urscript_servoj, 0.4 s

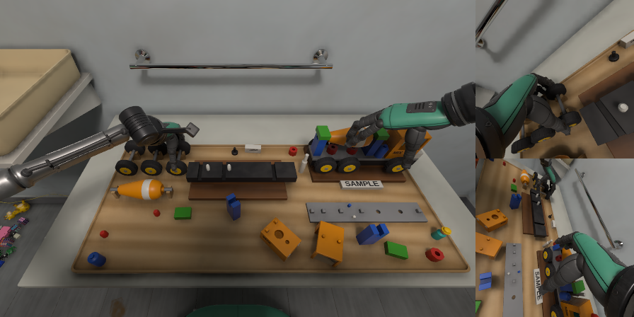R joints 54 87 -50 112 109 -57 -39, 444 -306 941, 1 0 -100, 55 83 1, 96, tips 15 -12 123, 21 106 124, 4 106 125, -13 107 122, -28 104 102. L joints 58 48 -67 100 35 -62 54, 565 184 806, 0 0 -100, -100 1 0, 96, tips 16 10 124, 21 -104 125, 4 -103 125, -13 -95 121, -28 -96 107. Torso joints 243. Base. Head 0 43. Camera 136 0 1291, 64 0 -77, 0 -100 0
servoj([0.9463, 1.5143, -0.8756, 1.9580, 1.9025, -0.9920, -0.6811]) # right
rq_move(0) # right
set_thumb([0.015, -0.012, 0.123]) # right
set_index([0.021, 0.106, 0.124]) # right
set_middle([0.004, 0.106, 0.125]) # right
set_ring([-0.013, 0.107, 0.122]) # right
set_little([-0.028, 0.104, 0.102]) # right
servoj([1.0134, 0.8440, -1.1741, 1.7400, 0.6068, -1.0897, 0.9504]) # left
rq_move(0) # left
set_thumb([0.016, 0.010, 0.124]) # left
set_index([0.021, -0.104, 0.125]) # left
set_middle([0.004, -0.103, 0.125]) # left
set_ring([-0.013, -0.095, 0.121]) # left
set_little([-0.028, -0.096, 0.107]) # left
set_torso([0.243])
set_base([0.000, 0.000, 0.0000])
set_head([0.0007, 0.7507])

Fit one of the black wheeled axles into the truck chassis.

servoj([0.9464, 1.5162, -0.8753, 1.9595, 1.9038, -0.9914, -0.6815]) # right
servoj([1.0349, 0.8572, -1.1551, 1.7786, 0.6328, -1.1339, 0.9424]) # left
rq_move(32) # left
set_thumb([0.016, -0.039, 0.125]) # left
set_index([0.020, -0.077, 0.129]) # left
set_middle([0.004, -0.083, 0.125]) # left
set_ring([-0.012, -0.092, 0.122]) # left
set_base([0.000, 0.000, 0.0003])
set_head([0.0019, 0.7513])
